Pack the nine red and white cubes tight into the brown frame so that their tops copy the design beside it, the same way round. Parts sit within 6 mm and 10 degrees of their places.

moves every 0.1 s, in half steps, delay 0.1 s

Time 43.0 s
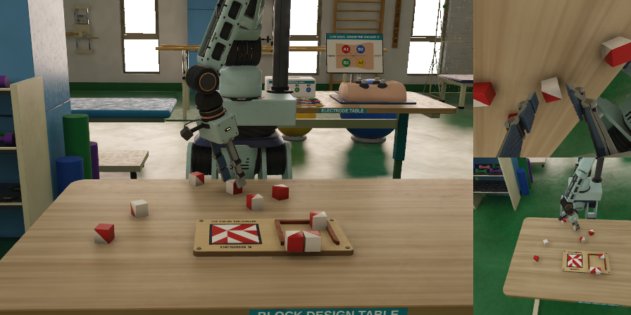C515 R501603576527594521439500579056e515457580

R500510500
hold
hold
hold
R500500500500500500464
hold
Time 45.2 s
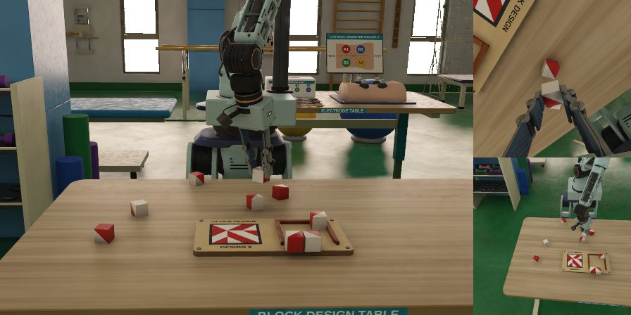C515 R520587546516595528414499551031e531457584

R574500386500458498500e530568452
R574504384500458498500e526582447
R571510391502462498500
R567514395502462498500
R558518409501468496500
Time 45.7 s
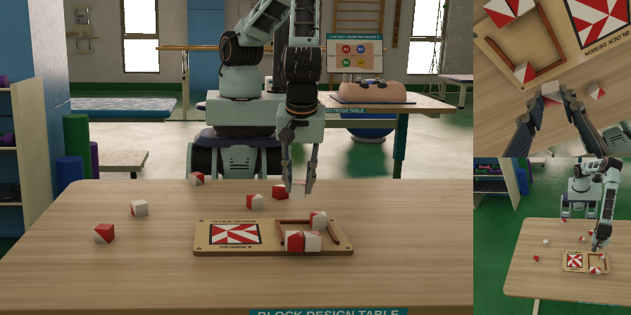C515 R540588515504594534401498515031e539477571

R545518428501474496500
R528514451500482498500
R519512468500490498500
R509506484500496498500
hold
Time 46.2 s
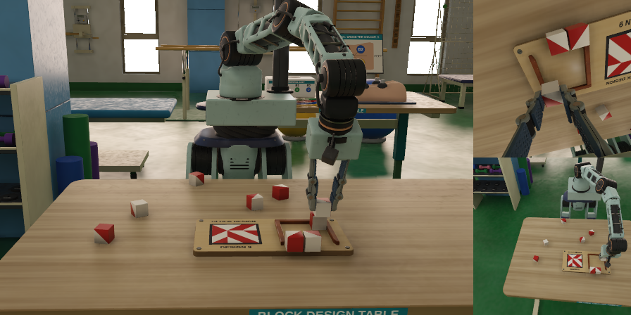C515 R549591501498594535400500497031e537502560

hold
hold
hold
R496504501
R494510501
R494518501
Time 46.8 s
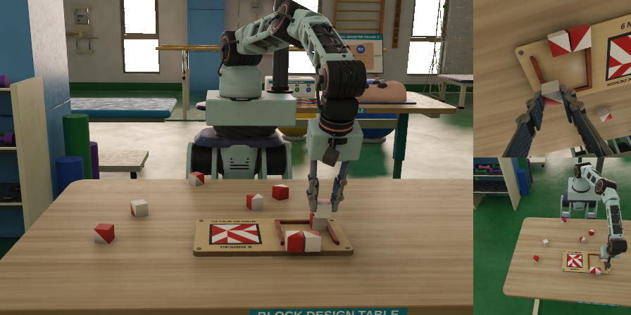C515 R549592500499594535400500497031e537503560

R498524500
R500526500
R500526500
R500524500
R502520500
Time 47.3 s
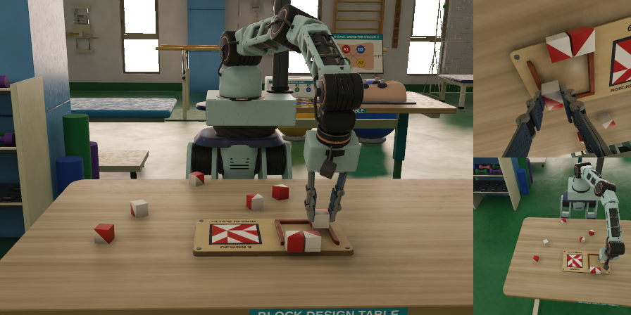C515 R548598501499594535400500497031e536506559

R502516502
R503512504
hold
R500502500
hold
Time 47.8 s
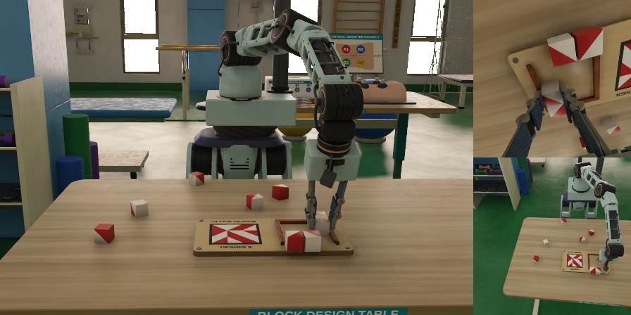C515 R548602501499594535400500497031e537508559

hold
R500500500500500500510
R500500500500500500506
hold
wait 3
R500488500
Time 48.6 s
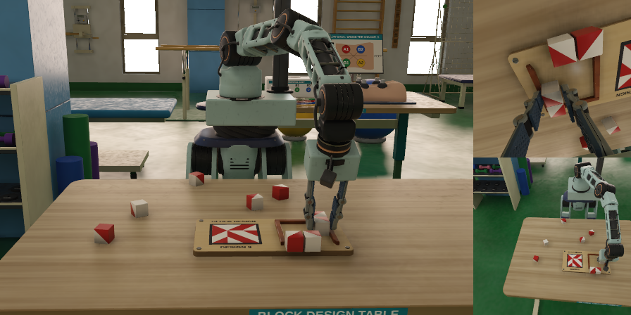C515 R548602501499594535400500497037e537508559

R500474500
R500458500
R494448501500498500500
R467450510501492496500
R436460519500484490519
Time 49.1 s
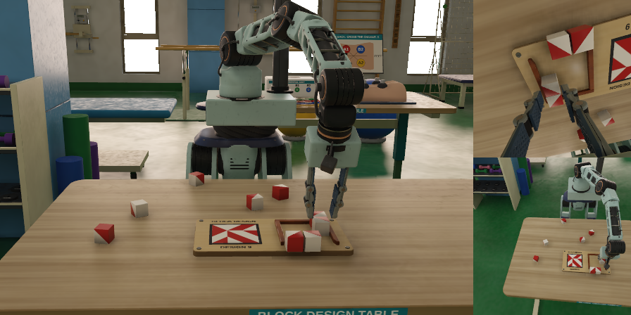C515 R548594501499594535400500496037e537503560

R411472525498468478500e467422512
R399482529499454468500
R394490530496446466500
R396494530494444465500
R399496529494444465500
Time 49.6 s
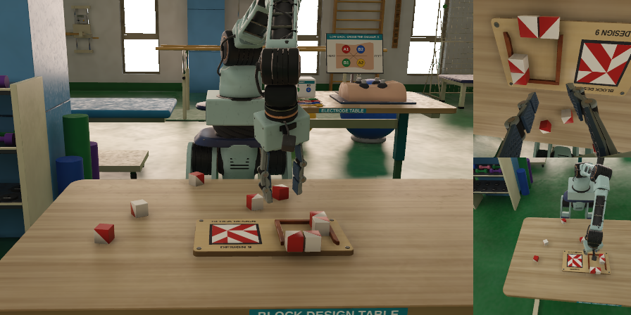C515 R525587508508594534409521464056e525483563

R397498530492444465500
R396500530490444465500
R394502530488446466500
R396504530486446466500e416496506
R397506530484446466500e416502508
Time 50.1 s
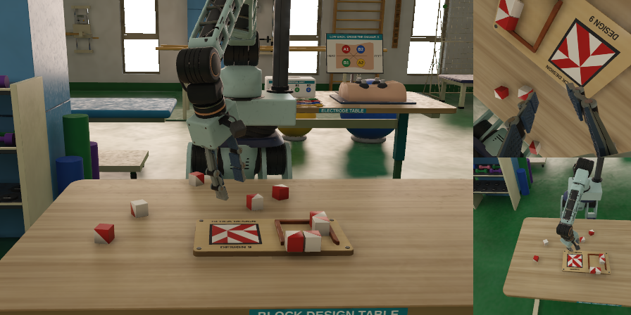C515 R500586515521592534445540427056e501476564

R398508532482446465500e413510511
R397512530480448465500
R396514530478448465500
R397514530478448465500
R401516529476450468500
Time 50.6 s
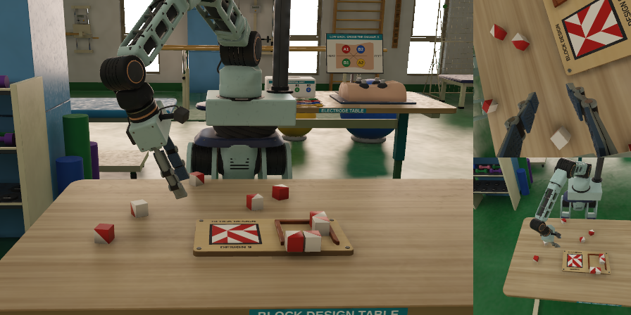C515 R469589524536588532506532405056e477480568

R407518526477454469500
R419520524479460473500
R436520519482468479500
R458516513485478486500
R475512508490486491500
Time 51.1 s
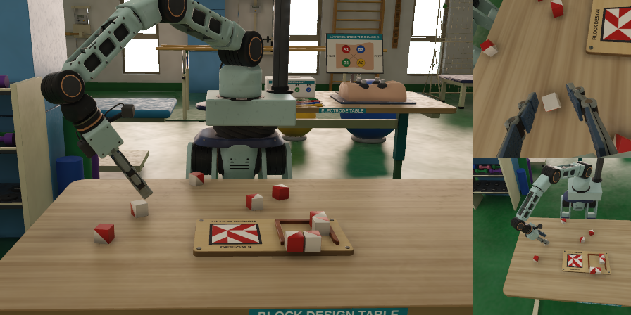C515 R446594531547582531548506413056e456493572

R489506504
hold
hold
hold
R500512498
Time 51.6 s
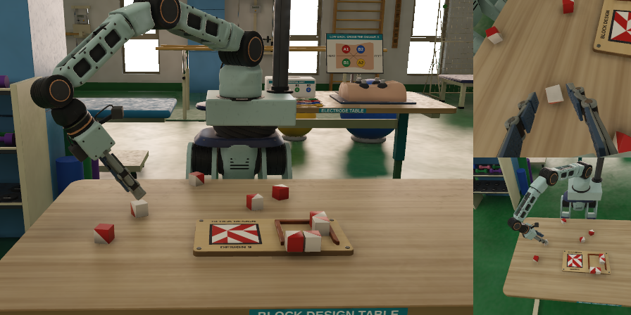C515 R442595532548582531554500416056e453496573

R500524498500498500500
R500534498
R500538498
R500536500
R500528500
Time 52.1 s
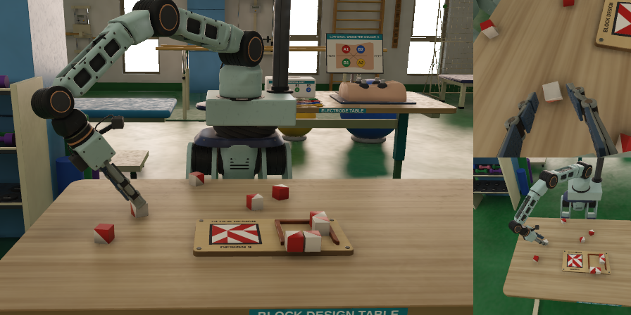C515 R442602532548582531554500416056e453501572

R500518500
R500512500
hold
hold
R500498500500500500464
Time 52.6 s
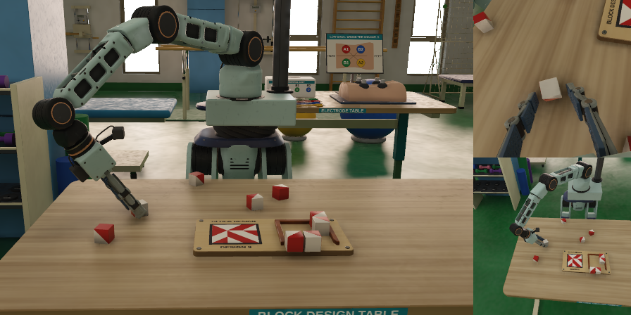C515 R442606532548582531554500416056e452504572

hold
R500500500
hold
hold
hold
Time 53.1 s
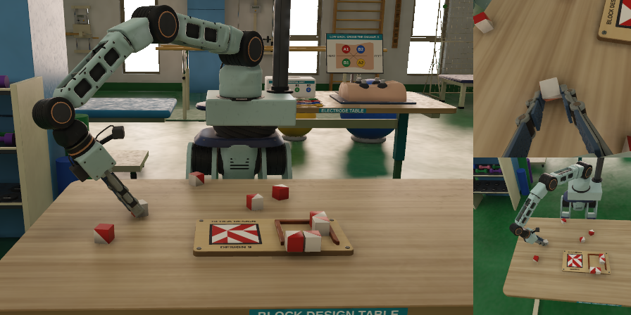C515 R442606532548582531554500416031e452504572

hold
hold
R500486500
R504472499500502500500
R520456497505512503500
R537448492513524506500e530448497
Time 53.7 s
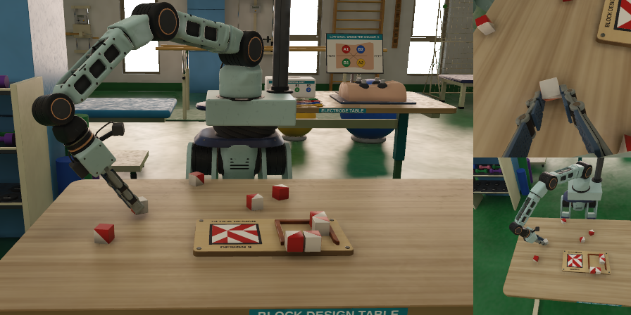C515 R442603532548582531554500416031e452502572

R553452489522542508500
R559464488530556509500
R559476490532562511500
R561482490534562510500
R561484490536560510500
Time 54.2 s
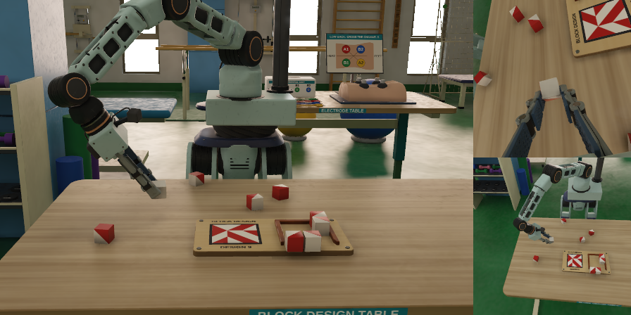C515 R456593529553580527515522404031e460489571

R563486489538562508500
R563490489538560508500
R563492489538560508500
R563492489538558508500e539484489
R565492487539560505500e541486489
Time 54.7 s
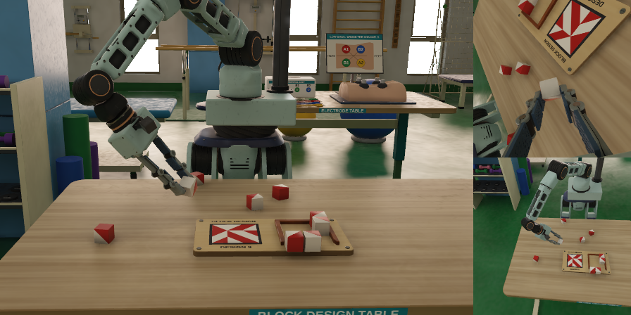C515 R473589526560577522461553425031e469483569

R565494487541558505500
R565496487543558505500
R567496487543556503500
R566498485545556503500
R566500485545556503500
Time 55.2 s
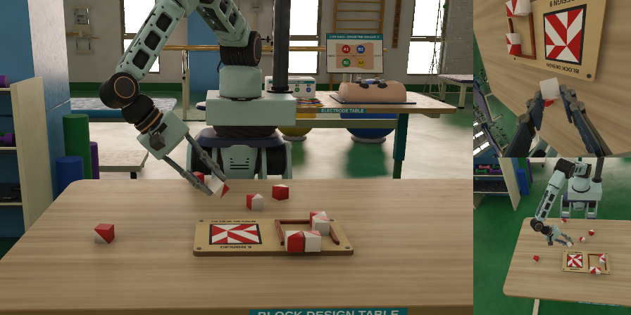C515 R491588523567572516430569480031e479479567

R566500485545554501500
R566498485547554500500
R564500483549554500500
R566502483548554498500
R566504483550552498500
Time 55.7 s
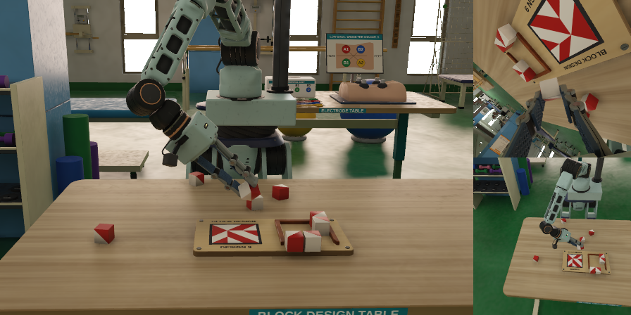C515 R509588518573567511436562545031e488479565

R564506481550550498500e536510488
R564506481552550495500e536512488
R562508481552548495500
R556510482548544496500
R548510486542538497500
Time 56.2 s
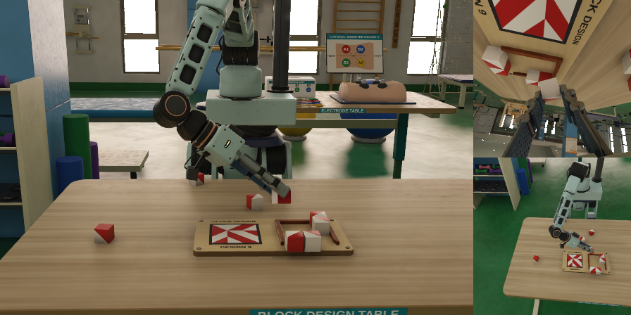C515 R526589513579561506470529591031e497482562

R541508489534530496500
R527508491524522496500
R515506493516514497500
R508502497
R504500499502502500500
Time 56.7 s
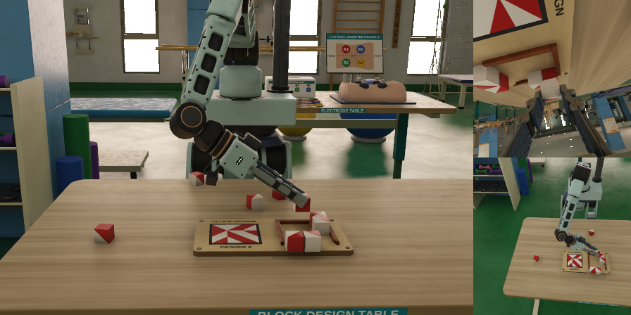C515 R536592510582557503495501600031e501485560

hold
hold
hold
R500504500
R502512500498500500500
R502520500
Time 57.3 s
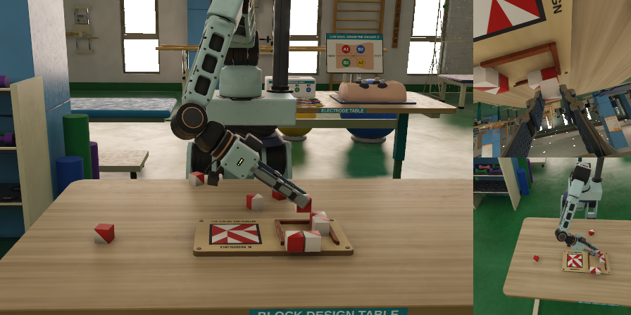C515 R536592510582557503496500600031e501485560

R502524500
R500526500
R500526500
R500524500
R500522500
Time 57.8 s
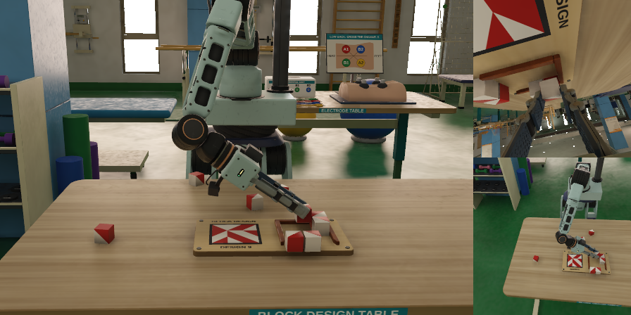C515 R536598510582557503496501600031e500489558

R500516500
R500512500
R500508500
R500504500
hold
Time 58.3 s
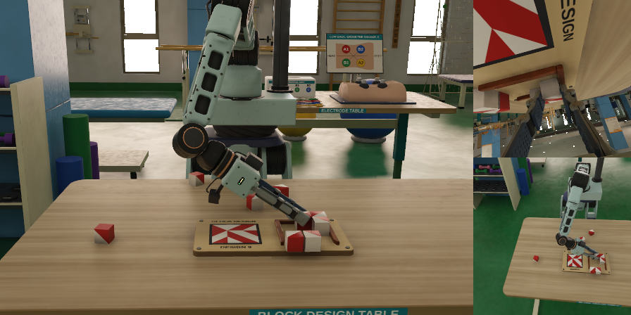C515 R537602510582557502496501600031e500492557

hold
R500500500
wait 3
R500500500500500500510
R500500500500500500506
hold
hold
